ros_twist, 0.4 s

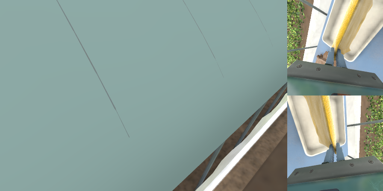R 659 -65 240, 55 15 -82, 81 12 57, 9. L 636 113 242, 58 5 -82, -79 -21 -57, 9. Base. Camera 1342 -172 1065, -58 48 -66, 62 78 2

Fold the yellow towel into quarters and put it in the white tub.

right_twist: {linear: {x: 0.069, y: 0.000, z: -0.014}, angular: {x: 0.06, y: -0.22, z: -0.25}}
right_gripper: {position: 0.006}
left_twist: {linear: {x: 0.099, y: 0.010, z: -0.015}, angular: {x: 0.07, y: -0.20, z: -0.22}}
left_gripper: {position: 0.004}
cmd_vel: {linear: {x: 0.000, y: 0.000}, angular: {z: 0.000}}
